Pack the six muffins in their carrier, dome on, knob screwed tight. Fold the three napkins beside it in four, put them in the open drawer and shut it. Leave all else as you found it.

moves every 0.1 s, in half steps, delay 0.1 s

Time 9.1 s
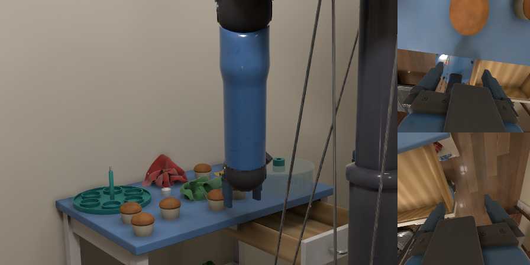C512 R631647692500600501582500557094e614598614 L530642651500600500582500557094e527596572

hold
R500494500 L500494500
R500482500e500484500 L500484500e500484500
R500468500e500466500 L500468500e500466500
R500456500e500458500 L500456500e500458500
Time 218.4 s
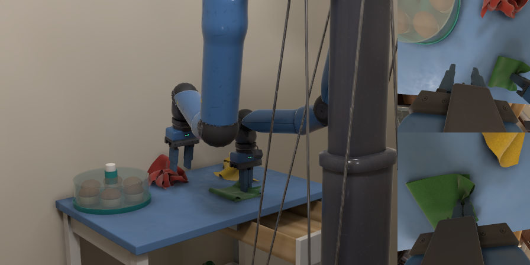C512 R537652711500600500584500554006e594576657 L485624685490599514583500556039e513576601

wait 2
R503500497
R500490497
R497484497
R497480497
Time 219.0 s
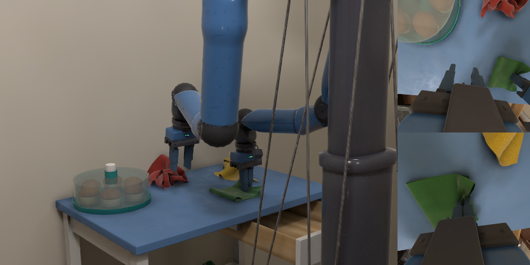C512 R537650711500600500584500554006e594576657 L485625686490599514583500556039e513576601

R497482497
R499486498
hold
R500498500
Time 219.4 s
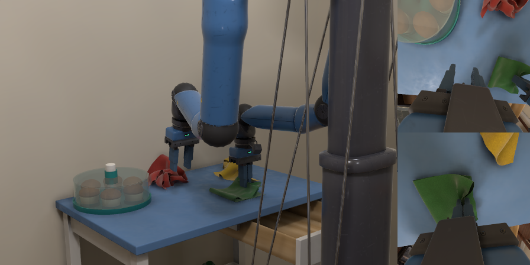C512 R537647710500600500584500554006e594576656 L485624686490599514583500556039e513576601

hold
hold
R500508500
R501514502
R503514500
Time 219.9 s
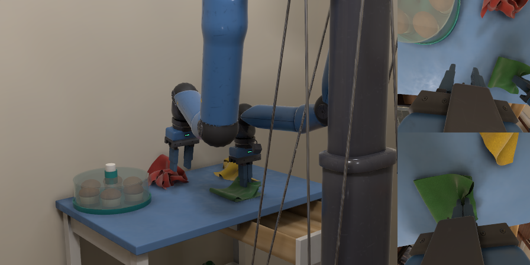C512 R537648710500600500584500554006e594576657 L485624686490599514583500556039e513576601

R503510500
hold
hold
R500500500
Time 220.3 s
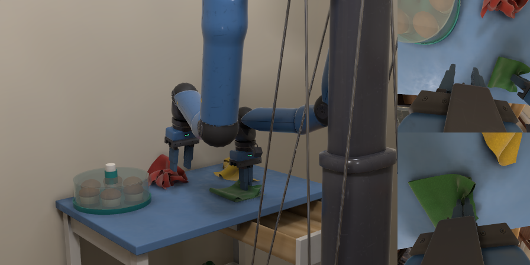C512 R537650710500600500584500554006e594576657 L485625686490599514583500556039e513576601

hold
R500500500500500500540
R503498503
R505494503
R505494503
R505496503
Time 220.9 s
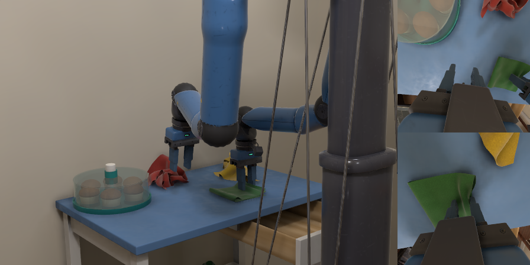C512 R538649711500600500584500554044e594576657 L485625686490599514583500556039e513576601

hold
hold
hold
R500482500 L494500500501502502500
R495464497 L487500498501506502500
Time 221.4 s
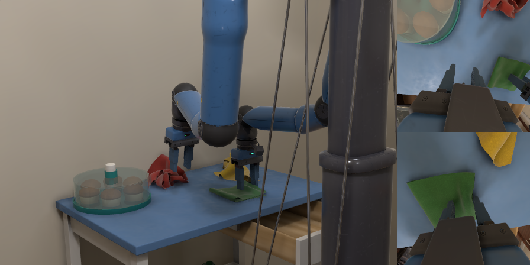C512 R538649711500600500584500554046e594576657 L485625686490599514583500556039e513576601

R476468484 L480500496500510500500
R454480468 L476500497500512500500
R443490462 L473500497500512500500
R440498462 L473500497500512500500
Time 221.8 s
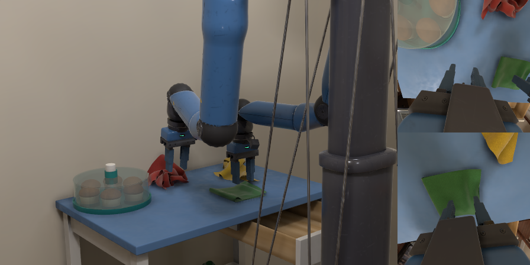C512 R532642707500600500584500554046e592576656 L481625685491598515587500550039e512576601

R443500465 L476500497500510500500
R451500468 L479498497500508500500
R463498476 L485498498500508500500
R474498483 L490500498
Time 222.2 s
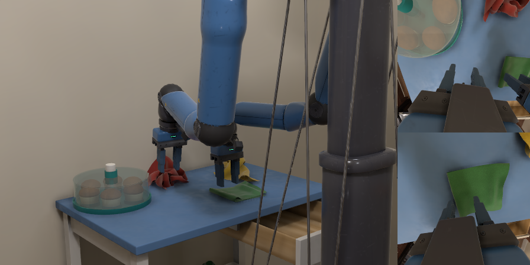C512 R520642699501600500584499554046e586575657 L475625684492598516590500543039e510576602

R486500491 L496500498500502500500
hold
hold
hold
